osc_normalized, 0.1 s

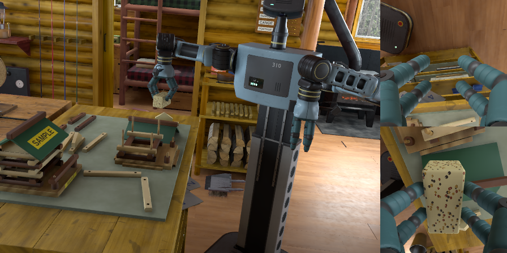R 351 -345 213, 0 0 -100, 26 -96 0, 40, tips 19 -28 130, 19 28 130, -19 28 131, -19 -28 131. L 505 287 236, 0 0 -100, 93 37 0, 32, tips 19 24 131, 19 -24 131, -19 -24 131, -19 24 131. Base. Camera 1554 584 629, -79 -51 -34, -57 82 8

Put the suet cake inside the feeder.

[0.000, 0.000, 0.000, 0.000, 0.000, 0.000, 0.56, 0.000, 0.000, 0.000, 0.000, 0.000, 0.000, 0.000, 0.000, 0.000, 0.000, 0.000, 0.000, 0.000, 0.000, 0.000, 0.000, 0.000, 0.000, 0.43, 0.000, 0.000, 0.000, 0.000, 0.000, 0.000, 0.000, 0.000, 0.000, 0.000, 0.000, 0.000, 0.000, 0.000, 0.000]
